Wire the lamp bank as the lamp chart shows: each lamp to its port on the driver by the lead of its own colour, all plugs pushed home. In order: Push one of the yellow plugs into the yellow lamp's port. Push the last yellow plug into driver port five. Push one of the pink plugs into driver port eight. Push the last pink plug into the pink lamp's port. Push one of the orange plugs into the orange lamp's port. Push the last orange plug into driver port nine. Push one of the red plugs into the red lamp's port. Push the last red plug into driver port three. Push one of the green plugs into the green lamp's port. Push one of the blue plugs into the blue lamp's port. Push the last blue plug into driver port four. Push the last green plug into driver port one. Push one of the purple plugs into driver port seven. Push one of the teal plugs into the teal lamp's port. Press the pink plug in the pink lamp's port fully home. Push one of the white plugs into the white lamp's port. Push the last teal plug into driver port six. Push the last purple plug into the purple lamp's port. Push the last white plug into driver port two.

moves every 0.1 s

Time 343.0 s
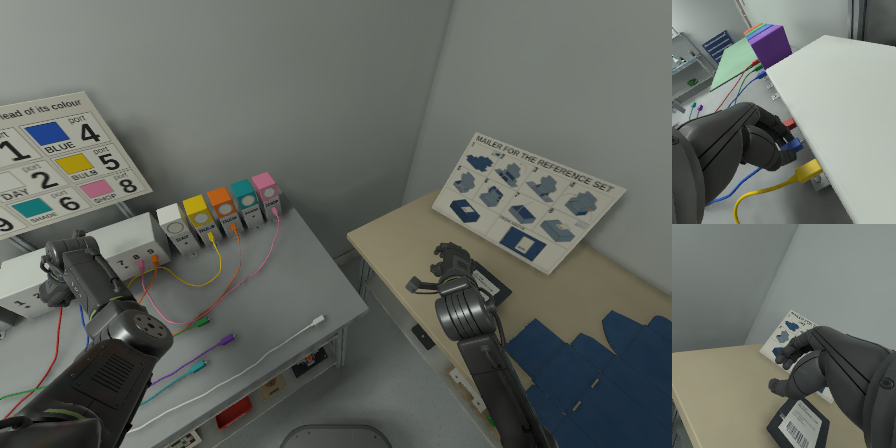C548 R556625334498585552548455575021t513522604i520556606m505557605r492534556l482533550e575626229 L333652329486596523584500554007t512470604i520450605m505450605r492464547l482465543e417608281 E500548

hold
L501499503t505466481i497516492m498518489
L501500505t507461475i496520490m498521487
L500500506t507460474i495521490m498522487
L499500507
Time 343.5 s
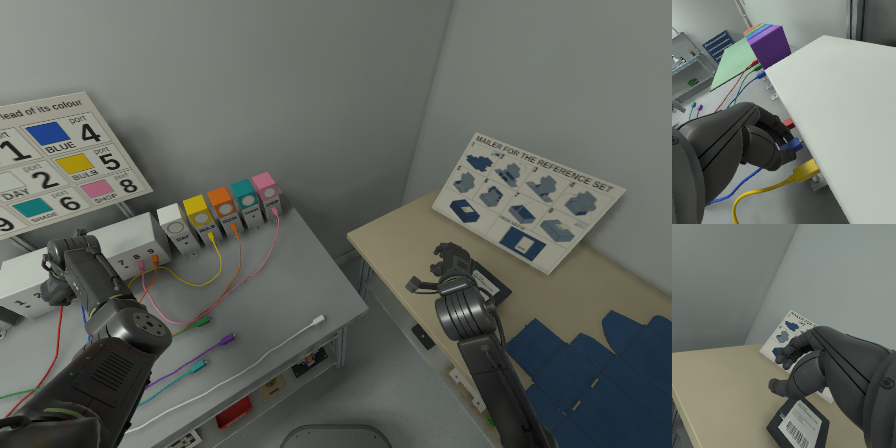C548 R556625334498585552548455575021t513522604i520556606m505557605r492534556l482533550e575626229 L333653330485596523584500554006t512470604i520450605m505451604r492464547l482465543e417607282 E500548

L499500508i496521489
L498500508
L497500508
L497501508
hold
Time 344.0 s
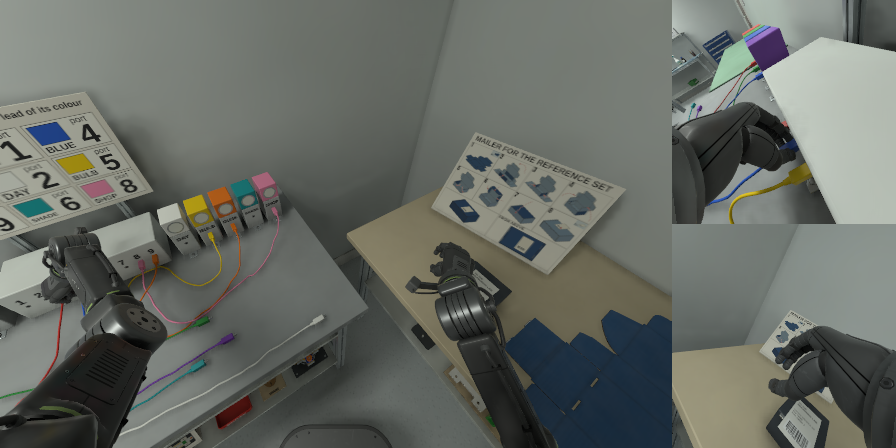C548 R556625334498585552548455575021t513522604i520556606m505557605r492534556l482533550e575626230 L332653331485596523584500554006t511469604i519450605m505451604r492464547l482465543e415606283 E500548

L500502506
L501501506
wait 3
L500501505
hold
hold
L501500502t504478490i499512495m500512494
L501499499500500500500t500499500i500501500m500501500
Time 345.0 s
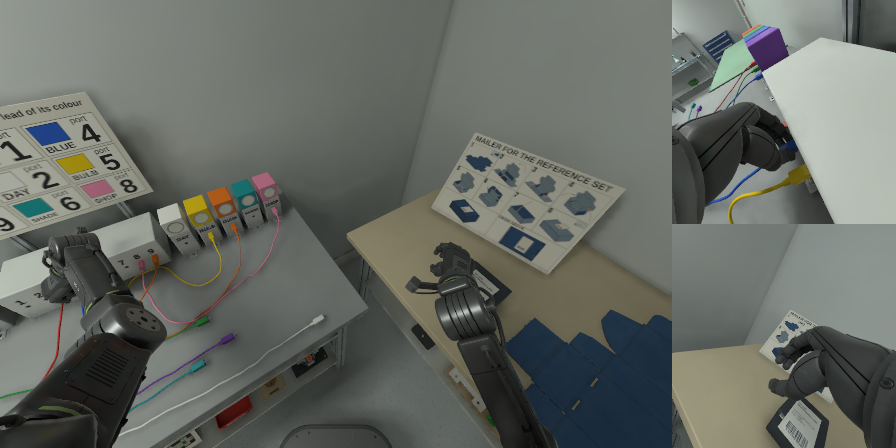C548 R556625334498585552548455575021t513522604i520556606m505557605r492534556l482533550e575626230 L332652331485596523584500554006t511469604i519450605m505450605r492464547l482465543e415606284 E500548

L501499498t500501500i500499500m500499500
Lt500501500i499499500m499499500
Lt500502499i500498499m500499499
L502497498t500502500i500498500m500498500
L504490494t501507500i500495500m500495500r500502502l500502502
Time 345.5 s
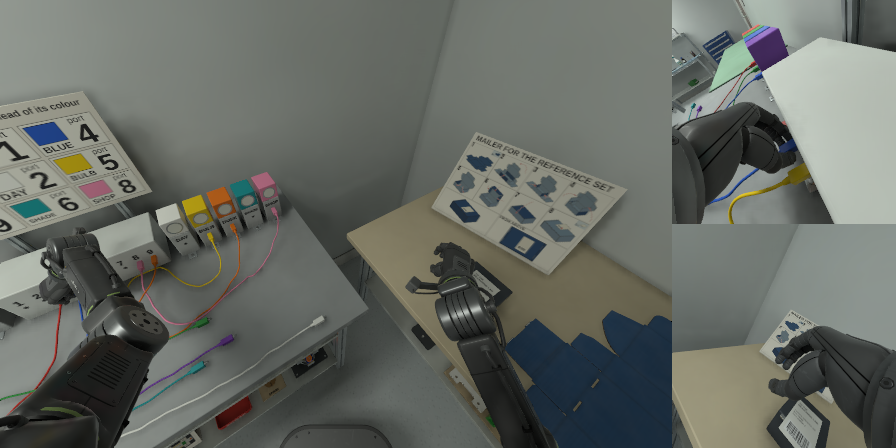C548 R556625334498585552548455576021t513522604i520556606m505557605r492534556l482533550e575626228 L332652330485596523584500554013t511472604i519446605m505447605r492464547l482465543e416606282 E500548

L508482489t501506500i500495500m500494500r500503503l500501502e515508500
L514476479t501504500i501497500m501497500r500501505l500502505e526513499
L519474470i501501500m501500500r500500503l500501503e533517496
L521476465r500500502l501502503e536515498
L521480465499500499500r500500502l501501502e536510502
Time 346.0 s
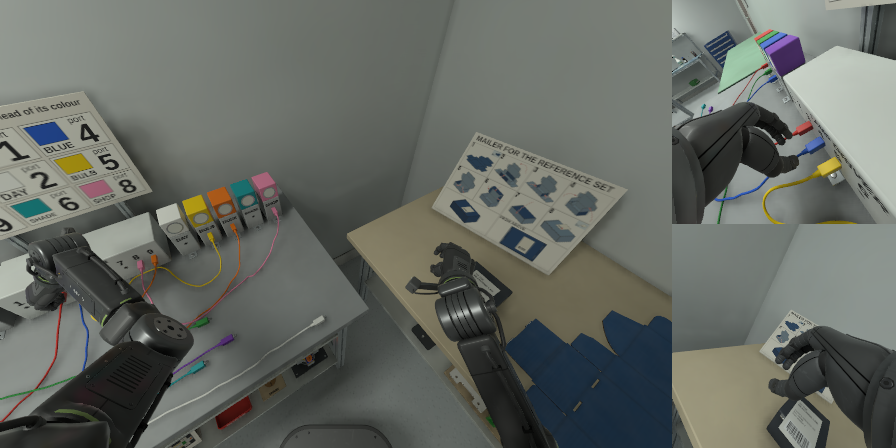C548 R556625334498585552548455575021t513522604i520556606m505557605r492534556l482533550e575626228 L338644322485596523584500554022t512478604i520443605m505443605r492466552l482467547e426612281 E500548

L517486472t501500500l501500501e530504505
L512490479r500500502l500500501e522500506
L507494487499500500500r500500502l500500501e515498506
L504496491l500500501e510497506
Le506497505
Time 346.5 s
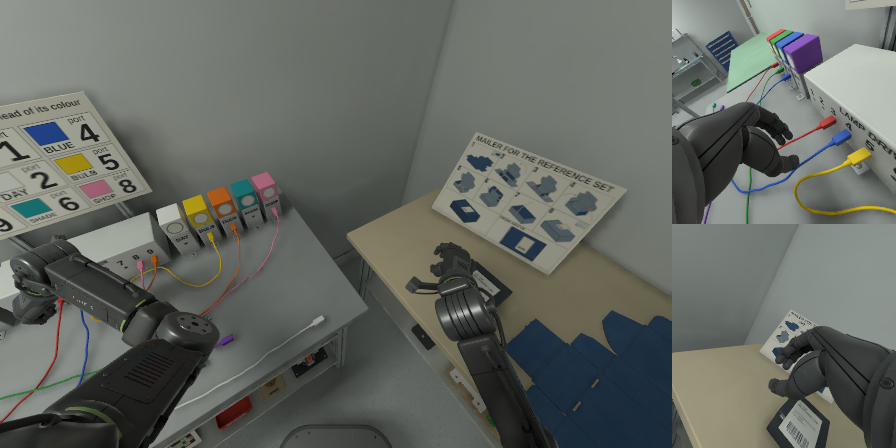C548 R556625334498585552548455575021t513522604i520556606m505557605r492534556l482533550e575626228 L342640314486596523585500553021t513478604i520444605m506443605r492466555l482468549e435613283 E500548

Lr500500501
hold
L501499499
hold
hold
L503500498499504502500
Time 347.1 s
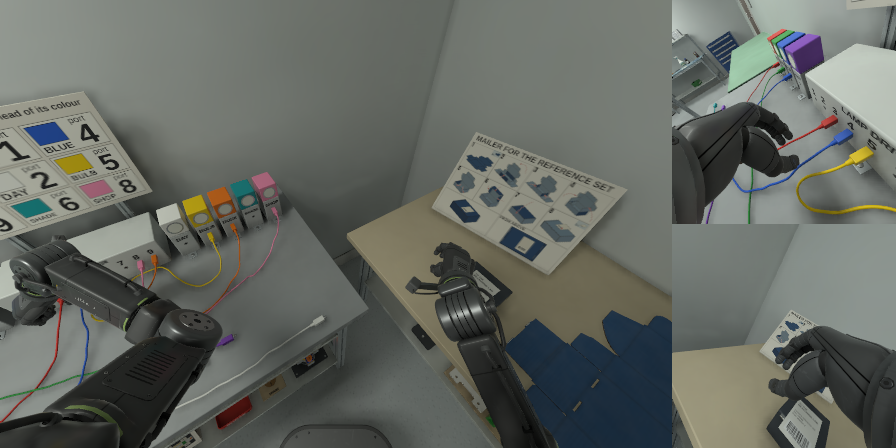C548 R556625334498585552548455575021t513522604i520556606m505557605r492534556l482533550e575626228 L343639314486596522585500553021t513478604i520444605m506443605r492466556l482468550e436612283 E500548

L506500497498509503500
L509501496498515505500
L511501496498520507500
L513502496498522508500e511523466
L515502497498523508500e507525459
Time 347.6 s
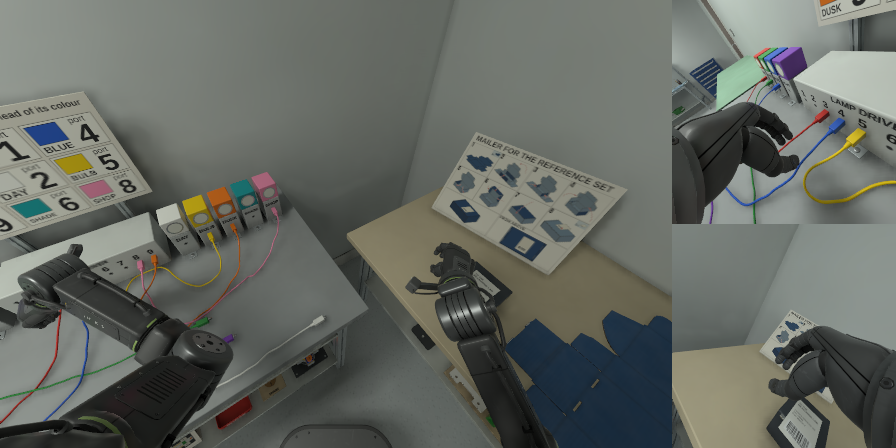C548 R556625334498585552548455575021t513522604i520556606m505557605r492534556l482533550e575626228 L346640312483596523594509532021t513478604i520444605m506443605r492466556l482468550e440618277 E500548

L517502499498524507500e501525453
L518502502499525506500e500521454
L521503505499525505500e501517459
L522503507500525504500
L525502507500525503500
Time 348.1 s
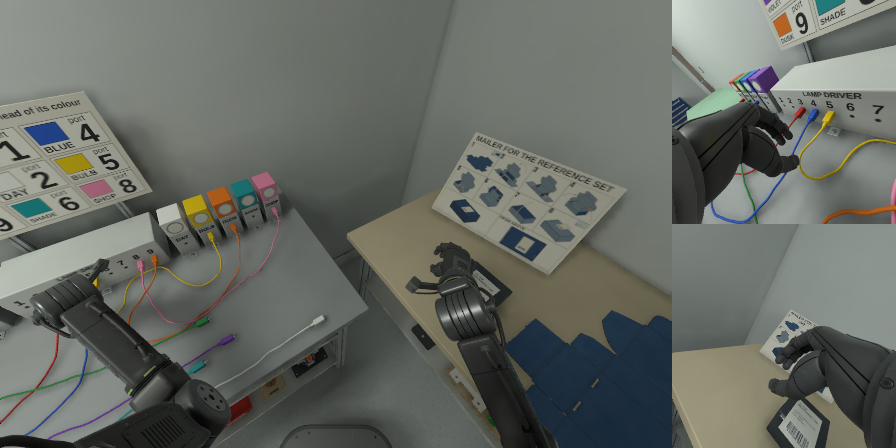C548 R556625334498585552548455575021t513522604i520556606m505557605r492534556l482533550e575626229 L354641314484595526598517498021t513478604i520444605m506443605r492466556l482468550e441626259 E500548

L527501507501525502500e498509463
L530502506501525501500e488508454
L532502505500525500500e478506448
L534502504500526498500e471503445
L537503503499526497500e466498446
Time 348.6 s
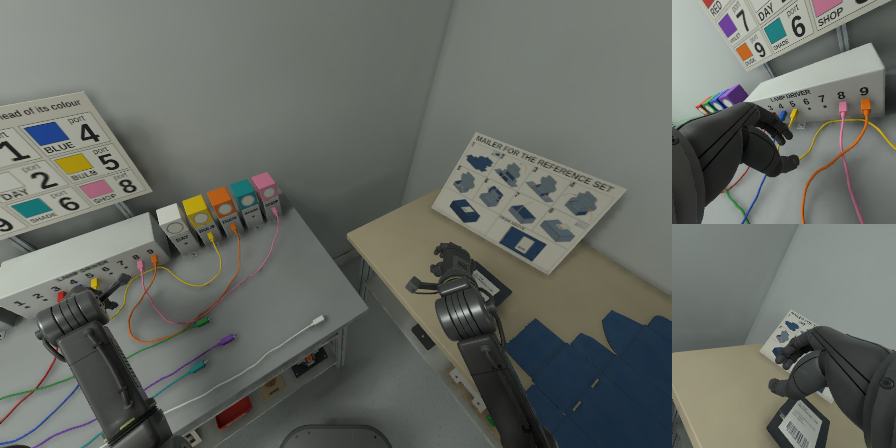C548 R556625334498585552548455575021t513522604i520556606m505557605r492534556l482533550e575626229 L367642317493595530591519464021t513478604i520444605m506443605r492466556l482468550e437629241 E500548

L539504501498526496500e463493447
L541506498498525495500e462488450
L542508494497525494500e469487456
L543510491496525494500e478488463
L543511487495525494500
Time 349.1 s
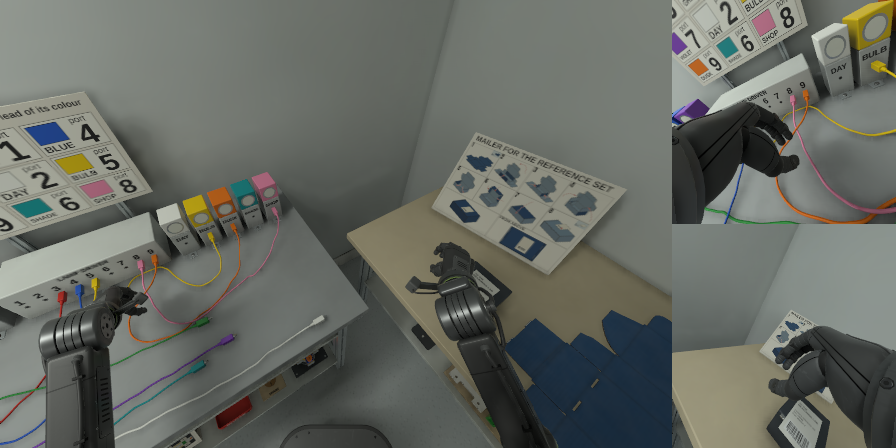C548 R556625334498585552548455575021t513522604i520556606m505557605r492534556l482533550e575626229 L384645316508596526574512433021t513478604i520444605m506443605r492466556l482468550e424626222 E500548

L544513485495524495500
L542513484495523495500
L540513484495522495500
L532511487496518495500
L524508490497513496500
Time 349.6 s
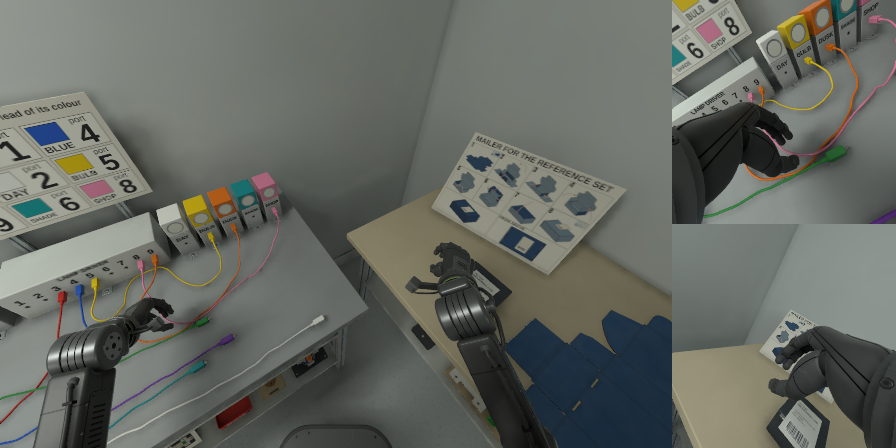C548 R556625334498585552548455575021t513522604i520556606m505557605r492534556l482533550e575626229 L401650310520597515551503414021t513478604i520444605m506443605r492466556l482468550e421622212 E500548

L515505494498508497500
L509503496498505499500
hold
hold
hold
L510502505
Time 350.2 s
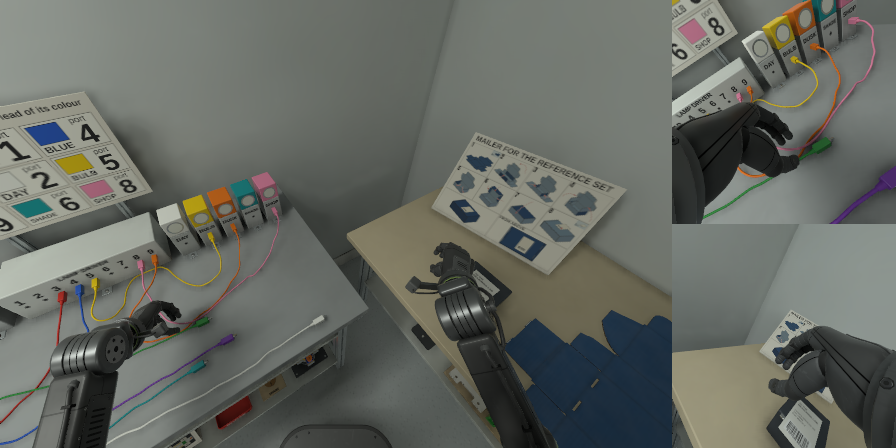C548 R556625334498585552548455575021t513522604i520556606m505557605r492534556l482533550e575626229 L404652309522597511546500411021t513478604i520444605m506443605r492466556l482468550e420621210 E500548

L522506510
L536512518501499499500
L544516521e522512516
L540519520e514508513
L530521514e508505509
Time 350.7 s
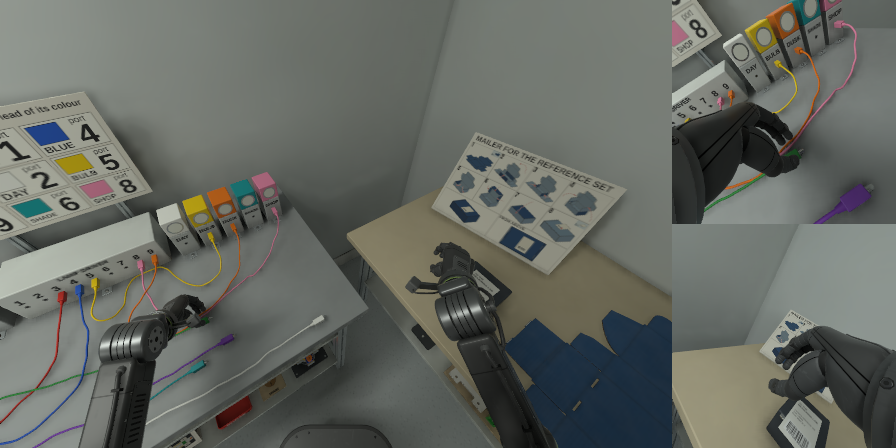C548 R556625334498585552548455575021t513522604i520556606m505557605r492534556l482533550e575626229 L417656315523597512547500412021t513478604i520444605m506443605r492466556l482468550e426625215 E500548

L514520506e504502503
L503517500e501500499
L494510495
L489505493500499500500
L487501492
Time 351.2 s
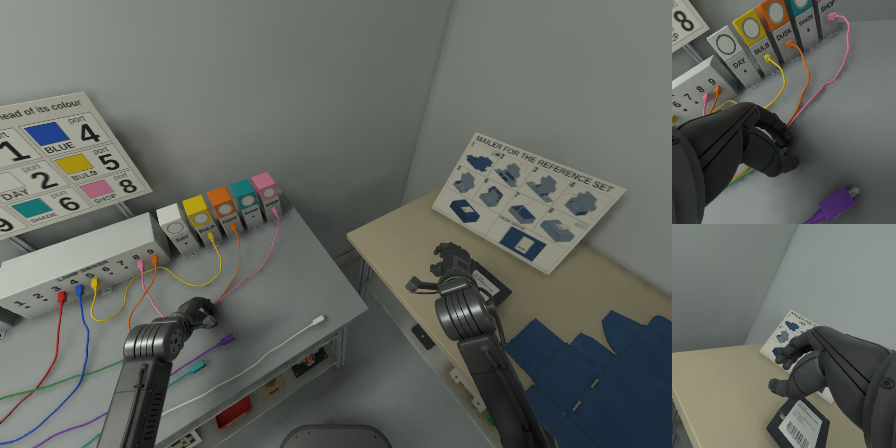C548 R556625334498585552548455575021t513522604i520556606m505557605r492534556l482533550e575626229 L419663316523597513547500412021t513478604i520444605m506444605r492466556l482468550e426625215 E500548

L486500492
L486500492500500500500
L486500492
L490500494
Lm499500501
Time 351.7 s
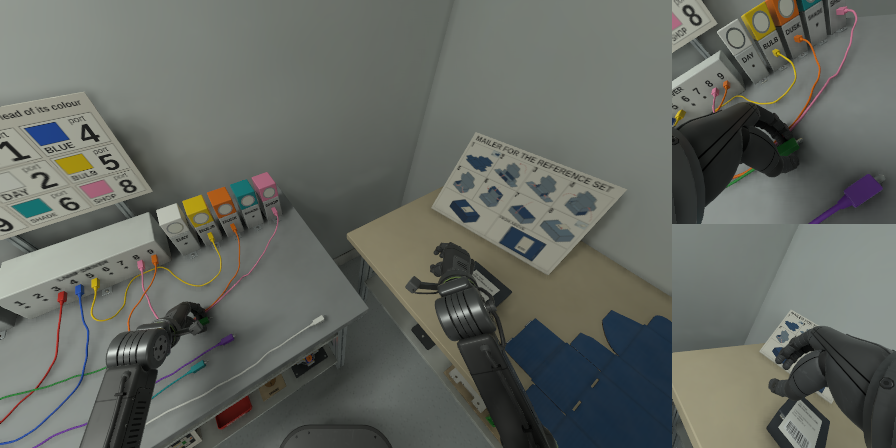C548 R556625334498585552548455575021t513522604i520556606m505557605r492534556l482533550e575626229 L413663313523596513547500412021t513478604i520444605m506444605r492466556l482468550e423623212 E500548

hold
hold
Lt500499500i500502500m500502500
Lt500496500i500504500m500505500
hold
Li500504500m500505500
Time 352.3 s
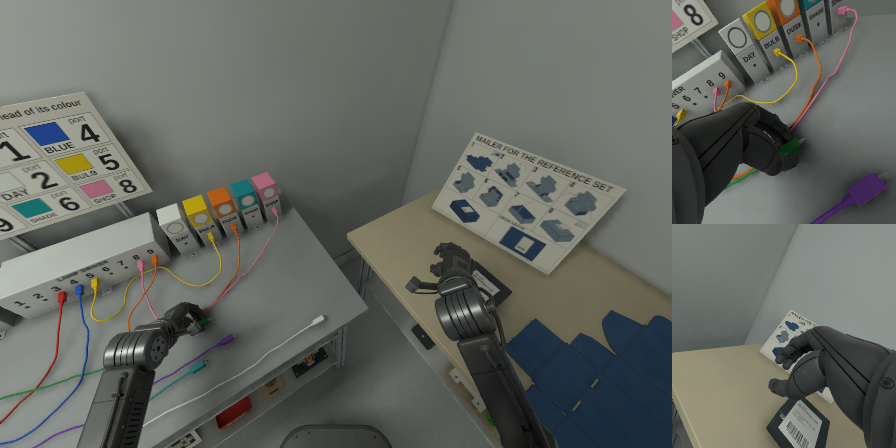C548 R556625334498585552548455575021t513522604i520556606m505557605r492534556l482533550e575626229 L413663313523597513547500412015t513475604i520447605m505448605r492466556l482468550e423623212 E500548

Lt500497500i500504500m500505500
Li500504500
Lt500502500i500504500m500499500
Lt500499500i500501500m500501500
Lt501489497i499505498m500505498r500500499
